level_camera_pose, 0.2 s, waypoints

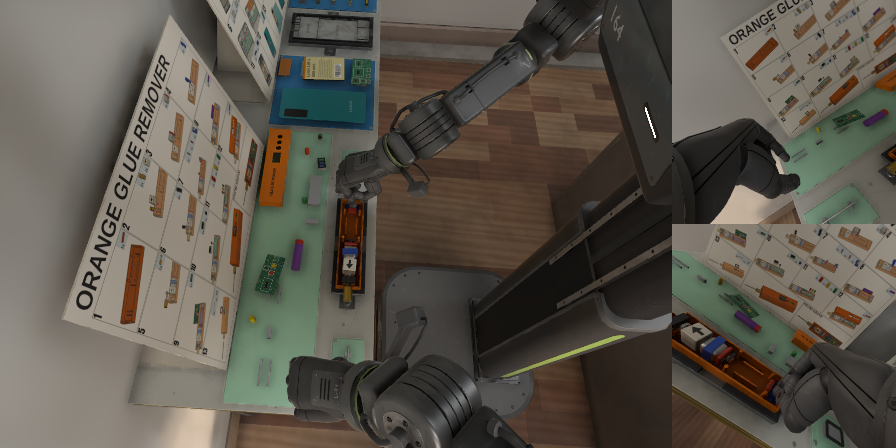R 46 663 377, -1 99 -13, -99 0 10, 0, tips 18 37 68, 15 39 104, 5 36 62, -9 34 56, -19 33 50. L -9 559 78, 1 98 21, 100 1 -6, 9, tips 12 -24 105, 13 -55 105, 6 -36 62, -8 -34 55, -18 -32 50. Base. Camera 687, 2 89 45, 100 -2 0
R511666344499599487401500510000t500500500i500500500m500500500r500500500l500500500 L498640269501598521600501494009t500500500i500500500m500500500r500500500l500500500 B500500500

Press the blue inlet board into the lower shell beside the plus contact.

R512667344499599487401500510000i500503501r500500501 L498640269501598521600501494010i500501500
